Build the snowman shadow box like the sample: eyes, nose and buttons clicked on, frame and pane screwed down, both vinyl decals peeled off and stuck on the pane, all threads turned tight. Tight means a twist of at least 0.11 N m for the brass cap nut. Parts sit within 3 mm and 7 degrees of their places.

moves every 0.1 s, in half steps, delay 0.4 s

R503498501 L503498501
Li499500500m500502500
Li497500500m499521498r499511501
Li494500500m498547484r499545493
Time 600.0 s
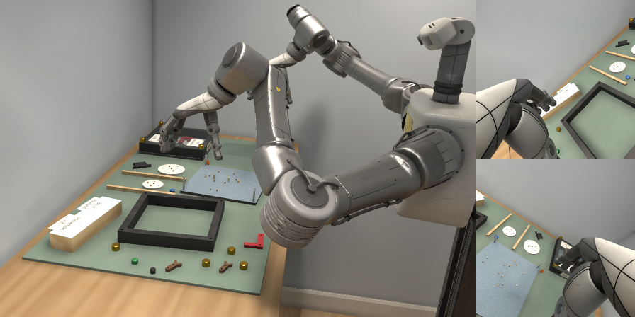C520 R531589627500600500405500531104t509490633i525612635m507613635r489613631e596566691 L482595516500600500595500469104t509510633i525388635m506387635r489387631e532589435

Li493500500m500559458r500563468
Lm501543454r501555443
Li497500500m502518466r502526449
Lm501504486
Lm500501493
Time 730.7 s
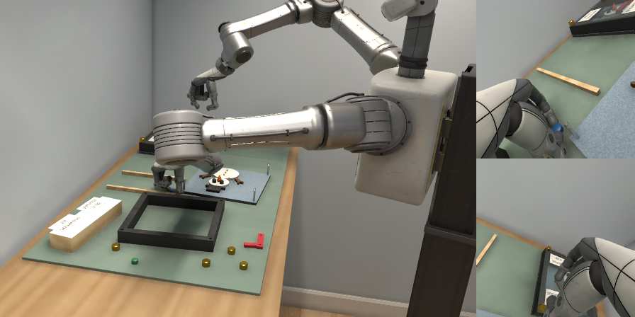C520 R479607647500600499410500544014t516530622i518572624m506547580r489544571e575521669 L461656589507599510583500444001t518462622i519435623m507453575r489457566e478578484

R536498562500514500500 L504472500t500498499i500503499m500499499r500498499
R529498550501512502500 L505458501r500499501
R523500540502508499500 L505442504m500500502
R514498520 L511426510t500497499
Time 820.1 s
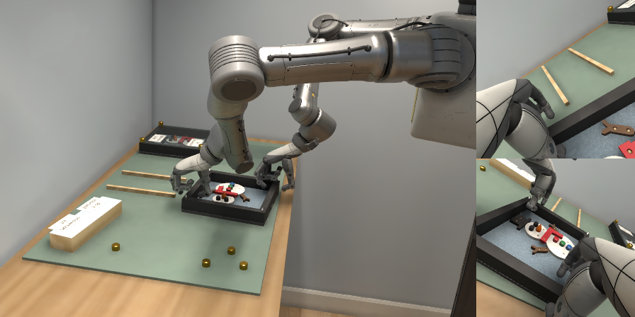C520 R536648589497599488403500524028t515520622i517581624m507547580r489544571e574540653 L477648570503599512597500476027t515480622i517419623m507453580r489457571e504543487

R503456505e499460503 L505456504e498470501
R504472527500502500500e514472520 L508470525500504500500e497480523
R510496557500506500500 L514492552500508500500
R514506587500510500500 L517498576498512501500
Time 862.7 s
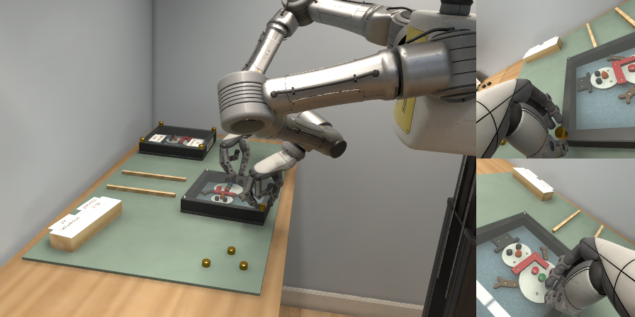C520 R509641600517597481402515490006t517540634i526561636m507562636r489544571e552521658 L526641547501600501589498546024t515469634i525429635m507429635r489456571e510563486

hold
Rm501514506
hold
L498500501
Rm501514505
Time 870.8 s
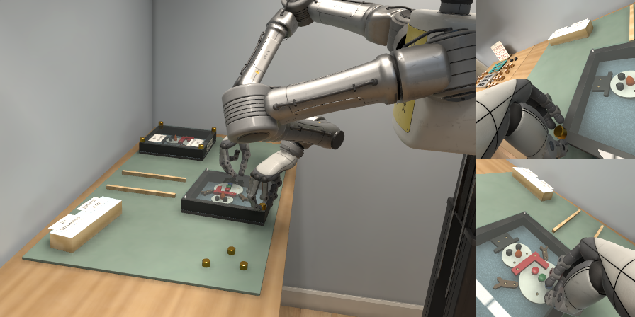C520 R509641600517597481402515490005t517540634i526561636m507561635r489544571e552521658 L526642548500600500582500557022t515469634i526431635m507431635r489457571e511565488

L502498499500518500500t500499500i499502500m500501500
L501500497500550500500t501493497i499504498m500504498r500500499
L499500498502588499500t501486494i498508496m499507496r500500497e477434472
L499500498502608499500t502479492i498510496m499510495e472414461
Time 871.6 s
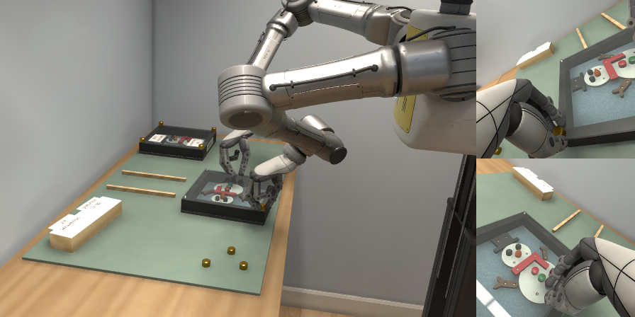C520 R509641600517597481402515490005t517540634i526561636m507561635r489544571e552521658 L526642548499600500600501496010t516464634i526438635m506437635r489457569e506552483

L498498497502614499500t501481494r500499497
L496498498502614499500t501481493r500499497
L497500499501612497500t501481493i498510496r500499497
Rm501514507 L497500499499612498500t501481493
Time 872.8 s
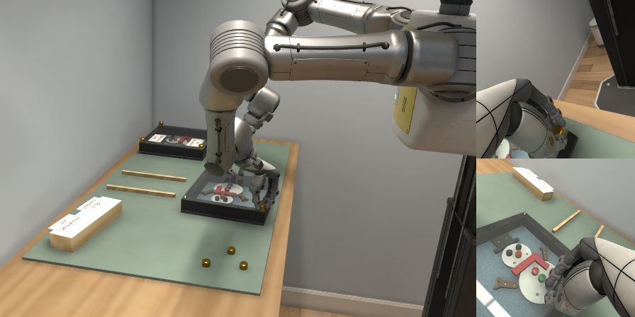C520 R509641599517597481402515490005t517540634i526561636m507561636r489544571e552521658 L525642547499600501413500450009t516462634i526437635m506437635r489454560e504536474

Rm501515505 L502500503497612499500t500482493e526510600
L504500502498612501500t500483494e527508586
L503500501498612501500t500483494
L504498500498612501500t499483494e526494564
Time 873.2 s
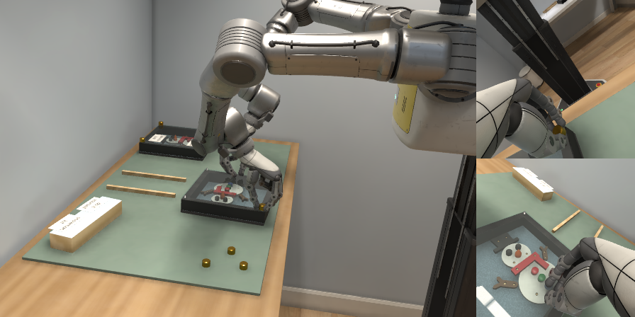C520 R509641600517597481402515490005t517540634i526561636m507561636r489544571e552521658 L525642547500600501405499532009t516462634i526437635m506437635r489453560e507536496

Rm501515506 L504498500498608501500t499483494
L503500501498572501500t499482493
L503498501498528501500t499482493
Lt499483494
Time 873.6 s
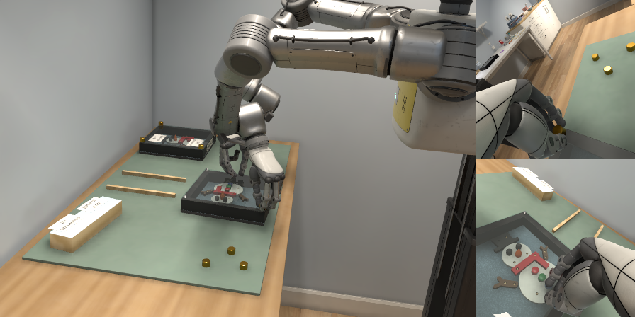C520 R509641600517597481402515490005t517540634i526561636m507561635r489544571e552521658 L526642548500600501463499593009t516463634i526437635m506437635r489453560e512535512

Lt499483494
Lt499483494
Lt499483494
Lt499483494
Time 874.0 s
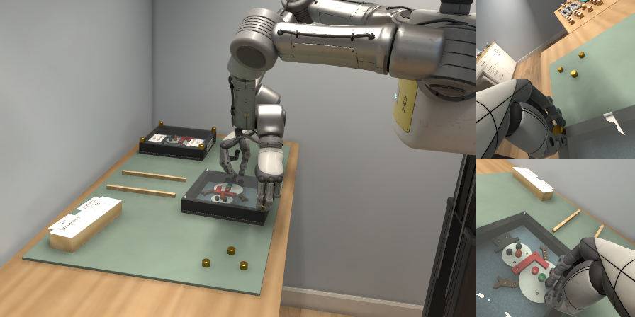C520 R509641600517597481402515490005t517540634i526561636m507561635r489544571e552521658 L526642548500600500494500600009t517462633i526437635m506437635r489453560e515533517

L503498498t498483494i497511496
Lt498483494
Lt498483494
Lt498483494
Rm500514506 Lt498483494
Lt498488496i499508497m500506497
L502498499500496500500t499496499i500502499m500502499
L502496499500482500500t500501500i500499500m500499500
L502490499500442500500
L502484499500404500500i499499500m500499500
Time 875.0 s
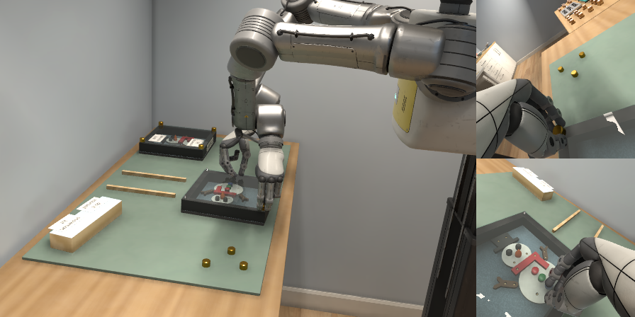C520 R509641600517597481402515490005t517540634i526561636m507561635r489544571e552521658 L526642548500600500494500600009t516462634i526437635m506437635r489453560e515533517

Rm501514506 L499486498502388499500t500500499
L498490497502386499500t500503500i499497500m500497500
L498496497502386499500t499505500i500494500m500494500r500502503
L500500496502386499500t499505501r500503507
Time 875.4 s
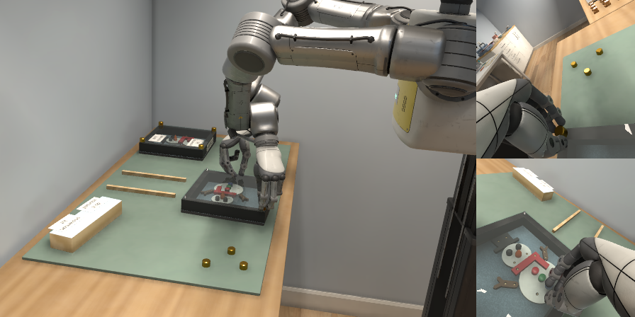C520 R509641600517597481402515490005t517540634i526561636m507562635r489544571e552521658 L526640548499600500454500589013t516464634i526434636m506436635r489453560e511536510

L500500496502386499500r500503507
L500498496503386501500r500501506e489504386
L501498497503386501500m501499500r500500504
L501500497503386501500r500500503
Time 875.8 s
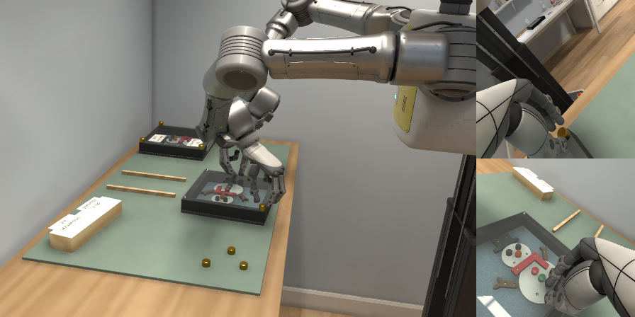C520 R509641600517597481402515490005t517540634i526561636m507561635r489544571e552521658 L526639548500600499403500522021t516468634i525430636m506431635r489455563e506541489

L501500497504386500500r500500502
L502498496504386500500
L503498498503386501500
L505498501503386501500e496424553
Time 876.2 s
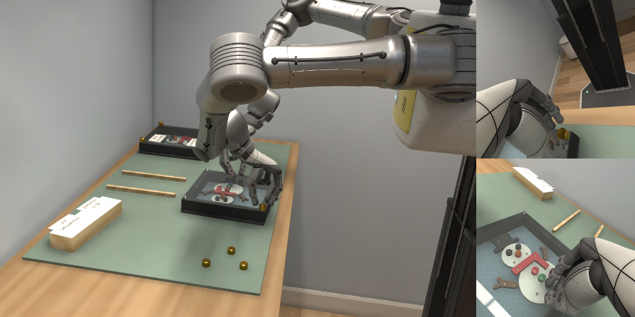C520 R509641600517597481402515490005t517540634i526561636m507561635r489544571e552521658 L526639547499600499420499440024t515470634i525429636m507429635r489457570e504539467

L505496504503386501500
L500498500503386501500e498510532
L501500495499386503500e497564506
L503502489498386504500e499576526
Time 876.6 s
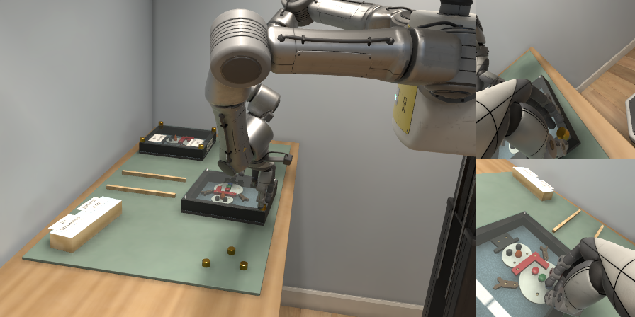C520 R509641599517597481402515490005t517540634i526561636m507561635r489544571e552521658 L526639548501600500495500400025t515470634i525429636m507429635r489457571e504526467

L505502493498386504500e503576554
L504500500498386504500e509576567
L505502501498386504500e515582565
L505506501498386504500e520586558
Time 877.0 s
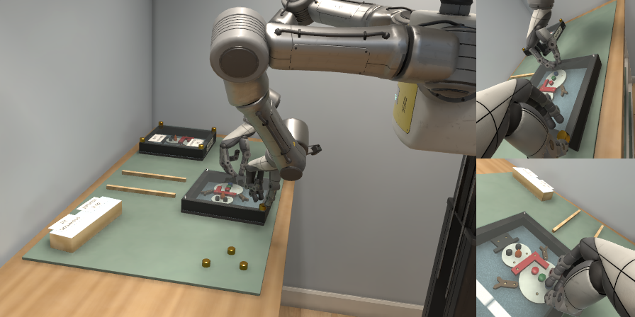C520 R509641599517597481402515490005t517540634i526561636m507561635r489544571e552521658 L526639547502600501574499432025t515470634i525429636m507429635r489457571e504534473

L504512502498388501500e525588548
L505512501498398501500e527582535
L504506500497440502500e518546522
L503502501497480502500
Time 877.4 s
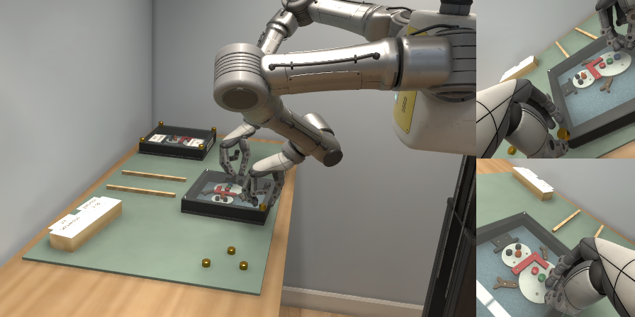C520 R509641600517597481402515490005t517540634i526561636m507561635r489544571e552521658 L526640547501600501599499513025t515470634i525429636m507429635r489457571e507551485

hold
L502498499
Rm501514506 Lt500498500i500502500m500501500
L499500498500504500500t501495500i500505500m500505500
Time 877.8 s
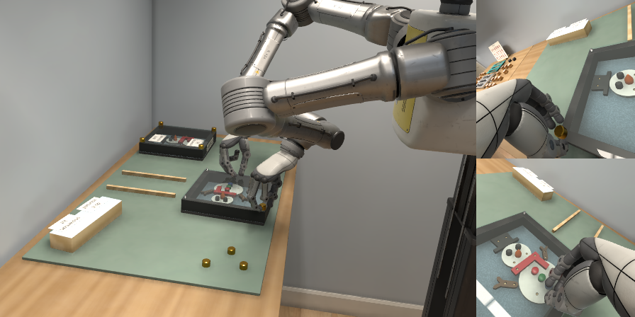C520 R509641600517597481402515490005t517540634i526561636m507561635r489544571e552521658 L527642547500600500582500558025t515470634i525429636m507429635r489457571e510562490

L499502498500508500500i500506500
L501500497501510502500t501495500i500506500m500505500
L502500499503510501500t501496500i500506500m500505500
L502500499502512499500t501496500i500501500m500505500
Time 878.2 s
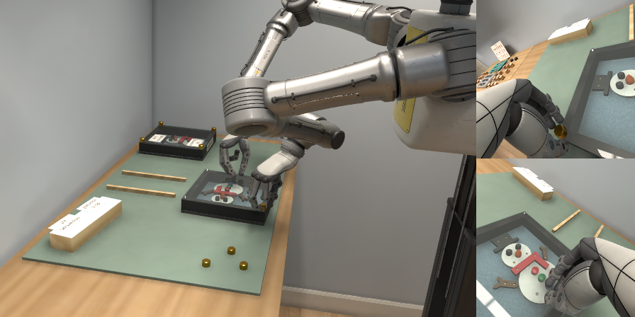C520 R509641600517597481402515490005t517540634i526561636m507561635r489544571e552521658 L527642548500600500582500557021t516468634i525430636m507430635r489457571e510562490

L502500499500520500500t500498499i500503499m500501499
L500500500500554500500t501490497i499507498m499504498r500500498
L499500498500590500500t502483494i498511496m499507496r500500497e478432474
L500500496500608500500t502482493m499509496r500500497e479442445
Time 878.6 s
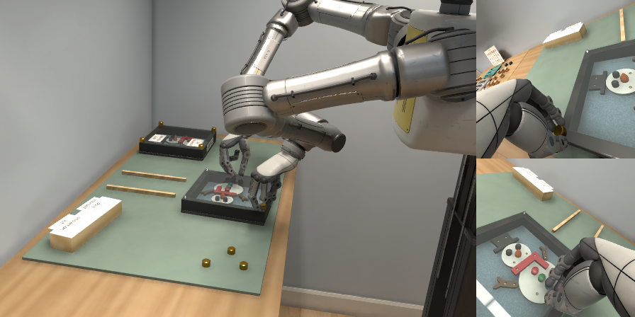C520 R509641600517597481402515490005t517540634i526561636m507561635r489544571e552521658 L526642547500600501587500550013t516464635i526435636m507435636r489457571e510561489

L500498496500612500500t502481493i498510496r500500497
L498498497500612500500t501481493r500500497
L498498497500612500500t501482494r500500497e492450410
L498498497501612497500t501481494r500500497
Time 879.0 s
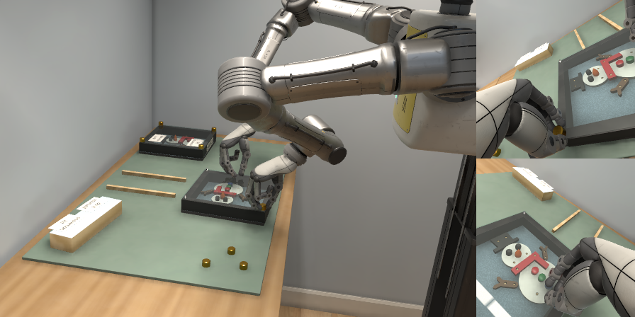C520 R509641600517597481402515490005t517540634i526561636m507561635r489544571e552521658 L526642548500600500600500493010t516463634i526437635m506436635r489456568e506551483

L499498498501614497500t501482494r500499497e500448440
L497498499502612499500t501482493i498509497r500499497
L497498499502612499500t501482493
L497498499501612497500t501481493r500499498
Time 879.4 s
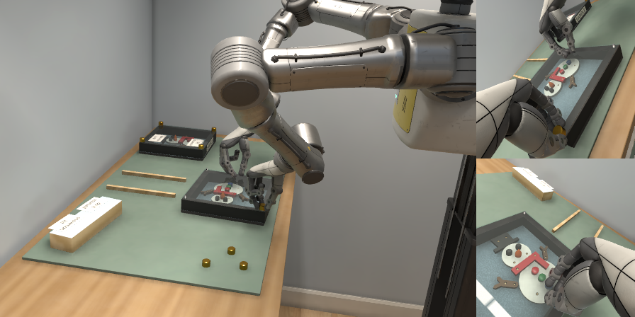C520 R509641600517597481402515490005t517540634i526561636m507561635r489544571e552521658 L526642547499600499560500420009t516462634i526437635m506437635r489456565e504539467

L498500501499612498500t501482493e500514512
L498500501499612498500t501482494r500499499
L498500501497612499500t501482493r500499499
L499498503497610499500t500482494
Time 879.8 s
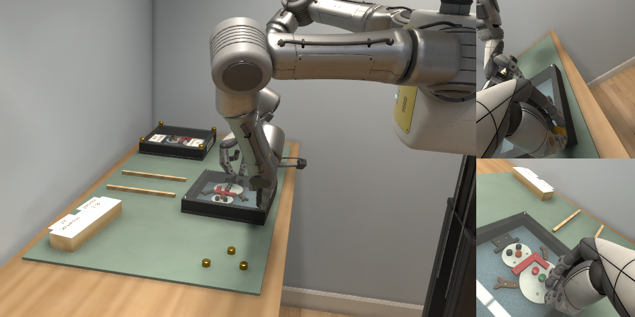C520 R509641599517597481402515490005t517540634i526561636m507561635r489544571e552521658 L526642547499600501479500402009t516462634i526437635m506437635r489455562e504533462

L499498503497610499500t500482494
Rm501514507 L502498503497612499500t500483494
L502498503497612499500t500483494
L504500502498612501500t500482494
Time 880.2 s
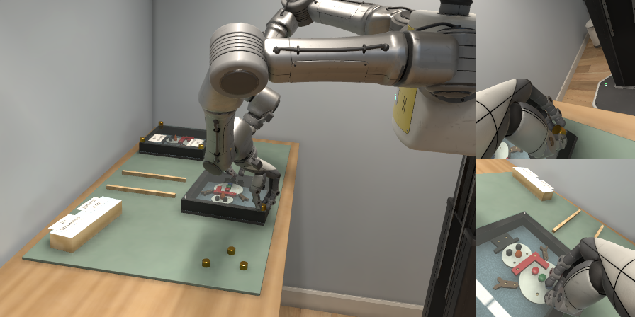C520 R509641599517597481402515490005t517540634i526561636m507561635r489544571e552521658 L526642547499600501412499452009t517462634i526437635m506436635r489454560e504537473

L504500502498610501500t500482494e525504594
L505500501498612501500t500482494
Rm501515506 L505500501498612501500t500482493
L505500501497612502500t500482493e531486577
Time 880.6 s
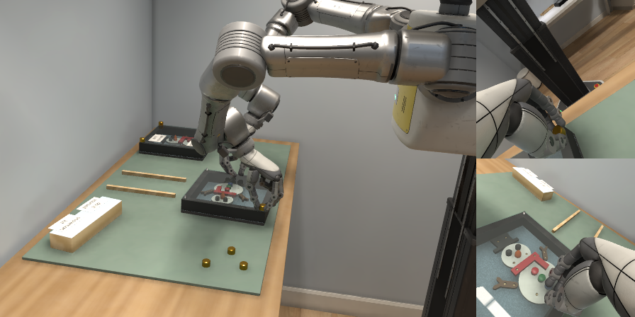C520 R509641600517597481402515490005t517540634i526561636m507560636r489544571e552521658 L526642547499600501406499534009t517462634i526437635m506436635r489454560e507537496

L504500500497608502500t499482493
L504498500498568501500t499482494
Rm500516505 L504498500500526500500t499482494
Lt499482494
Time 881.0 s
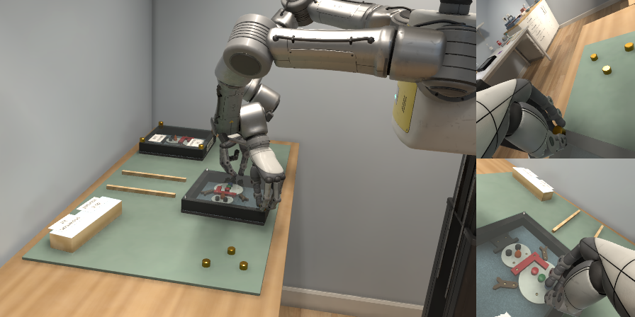C520 R509641600517597481402515490005t517540634i526561636m507560636r489544571e552521658 L526642548500600501464499593009t516462634i526437635m506436635r489454560e513534513

Lt499482494
L504500500500498500500t499485495i499507498m500506497
L504500500500494500500t500494498i499503499m500502499
L504498500500488500500t500501500i499500500m500499500
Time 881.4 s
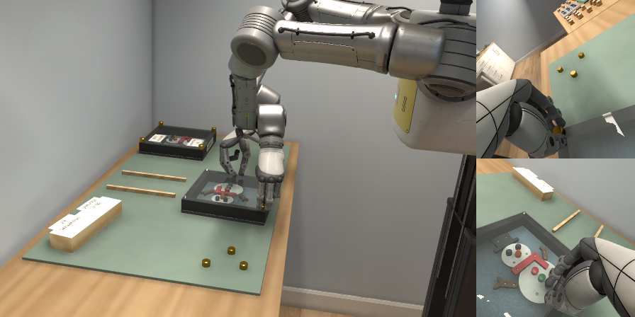C520 R509641600517597481402515490005t517540634i526561636m507561635r489544571e552521658 L526642548500600501495499600009t516462634i526437635m506437635r489454560e515532518

Rm501515506 L502492499500456500500i500499500
L502486499502418499500t500501500m500499500
L500486500502402499500i500500499
Rm501515506 L499490498502400499500t500502500i500498500m500497500
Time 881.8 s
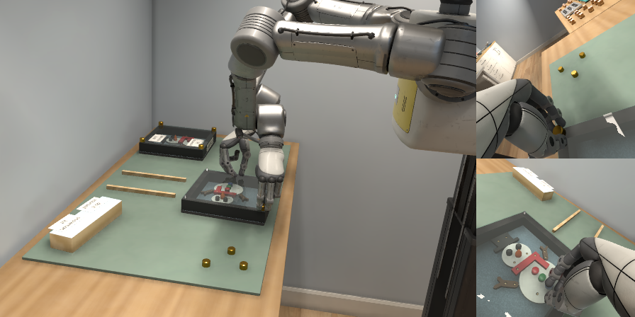C520 R509641600517597481402515490005t517540634i526561636m506562635r489544571e552521658 L526642548499600500491500600011t516463634i526436636m506436635r489454560e515532518

L499494498502398499500t499505500i500494500m500495500r500501503
L499498498502396499500r500501506e476520412
L499500498502398499500m501497500r500501506
L501500497502400499500t500502500m501498500r500501506
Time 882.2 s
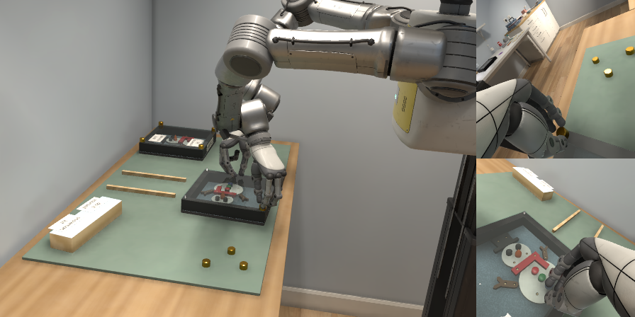C520 R509641600517597481402515490005t517540634i526561636m507562635r489544571e552521658 L526639548499600500431500572014t516465634i526435635m506434635r489454560e509537504

L501500497504398500500r500501505
L501498497504398500500r500501504
L500500496502398499500
Rm501514507 L501506497502398499500
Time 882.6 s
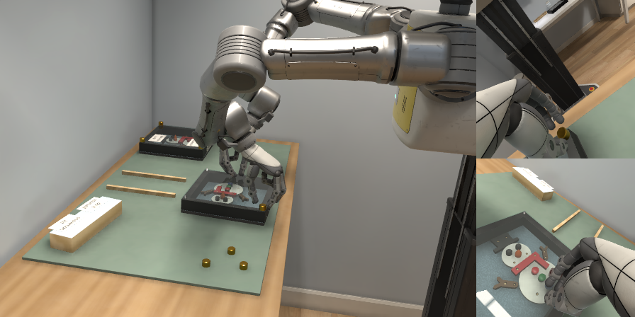C520 R509641600517597481402515490005t517540634i526561636m507562635r489544571e552521658 L526639548499600499400499503023t515469634i526429636m507430635r489455567e505540485

L502510499503398501500r500500501
L502512499503404501500
L502506499504438500500
L502500499503476501500
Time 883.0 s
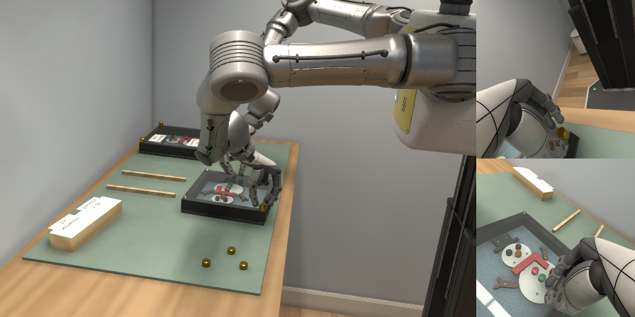C520 R509641600517597481402515490005t517540634i526561636m507562635r489544571e552521658 L526640547500600499427499432024t515470634i526429636m507429635r489456571e504539465

hold
Rm501514505
hold
hold
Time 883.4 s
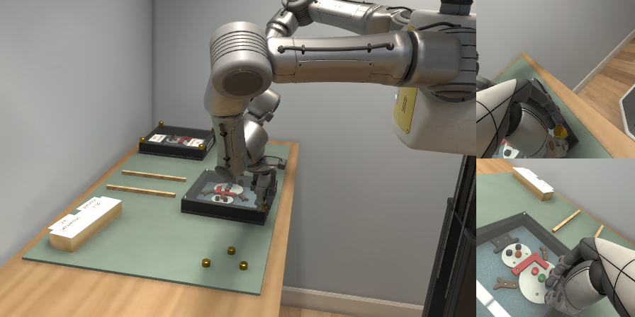C520 R509641599517597481402515490005t517540634i526561636m507561636r489544571e552521658 L526642547500600500466500406024t515470634i526429636m507429635r489456571e505534462

L501502502501504502500t500498500i500504500m500502500
L501504502501508502500t501496500i500505500m500504500
L500502500500510500500i500506500m500504500
L501502497500510500500t501496500i500506499m500504500
L501502497500512500500i500506499m500504500
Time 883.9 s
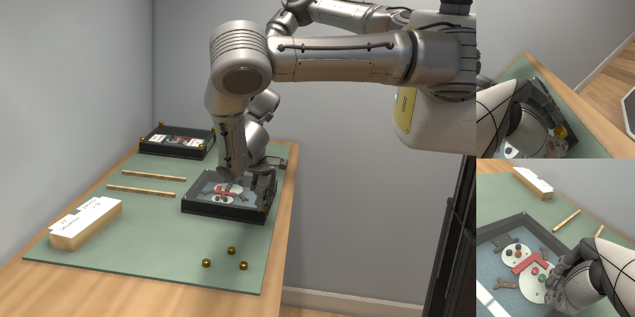C520 R509641599517597481402515490005t517540634i526561636m507561635r489544571e552521658 L526642547500600500466500406024t515470634i526429636m507429635r489456571e505535462

L500502500500522500500t500497501i499501500m500504501
L500502500498552501500t500502500m500505500
L500502500498584501500i499500500m500505500e498526540
L500502500497598499500t501493498i499505499m500502499r500500499
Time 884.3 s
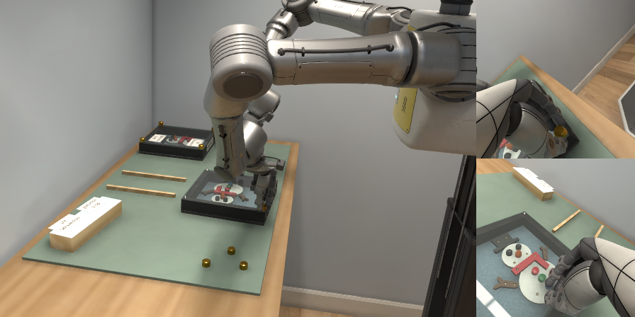C520 R509641599517597481402515490005t517540634i526561636m507561635r489544571e552521658 L526642547499600501459500409015t516465634i526435635m507434635r489456571e505537461

L500500500497600499500t501484496i499509497m500504497r500500497
Rm500514506 L502500499497600499500t502479493i498512496m499506496
L503500498498600501500t501482494i498512496m499508496r500500497
L503500498498598501500t501483494i498513495r500500497
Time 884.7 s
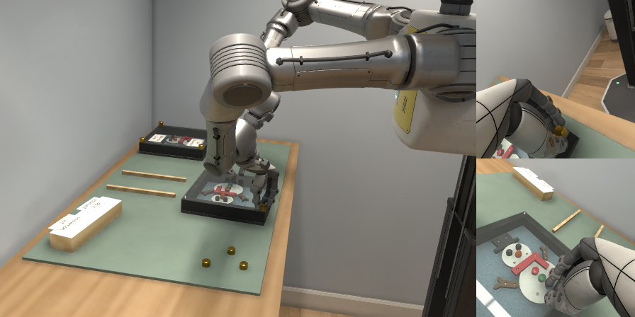C520 R509641599517597481402515490005t517540634i526561636m507561635r489544571e552521658 L526642548499600501422500438014t516466634i526434636m507439635r489456571e504541469

L503500498498600501500t501483494r500500497
L503500498498600501500t501483494r500500497
L502500499498592501500t500489497i498510497m501503499r500499497
Rm501514506 L501500497497556499500t500489497m501502499r500499497
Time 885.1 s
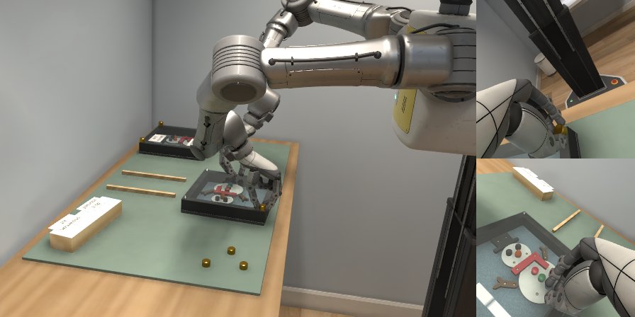C520 R509641600517597481402515490005t517540634i526561636m507561635r489544571e552521658 L526642548499600501400499509008t517462634i526435636m506440634r489456568e506542488

L501500497498518501500t500488496i497511496r500499497
L498500497498502501500t501485495i497512496m500504498r500499497
Lt501483494i497513495
Lt501482494i498514495m500505498r500499499
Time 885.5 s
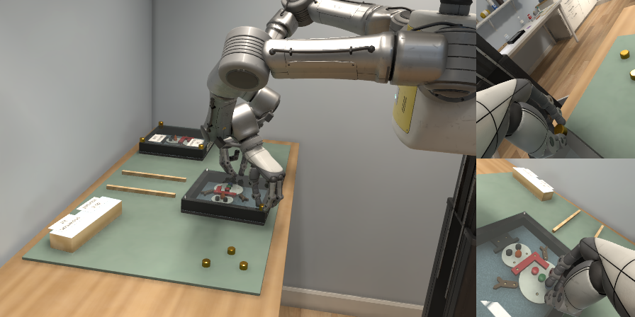C520 R509641600517597481402515490005t517540634i526561636m507562635r489544571e552521658 L526642548500600501429499571008t517462634i526434636m506440634r489456564e509540504

Lt500487496i499511497m500504498
Lt500496499i499504499m500501499
Rm501513506 L498498497t500501500i499500500m500499500r500501500
L498498497500490500500i499499500
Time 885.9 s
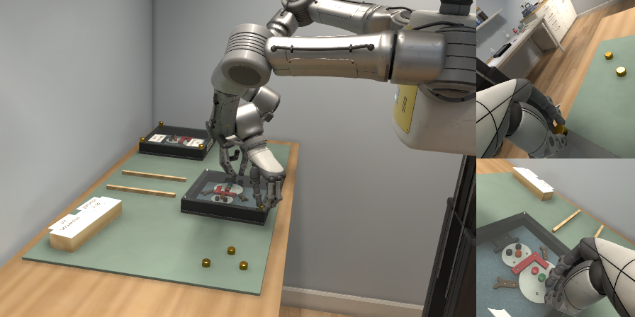C520 R509641600517597481402515490005t517540634i526561636m507562635r489544571e552521658 L526642548500600500432500573008t517462634i526434636m506440634r489454561e510540505

L498498497500476500500t500501500i500499500m500499500
L498498497503448501500t500501500m500499500
L498498497503420501500t500503500i500497500m500497500e482510429
L498500497502406499500t499505500i500496499m500492500r500501503
L498502497502410499500i500497499m501491500r500501506
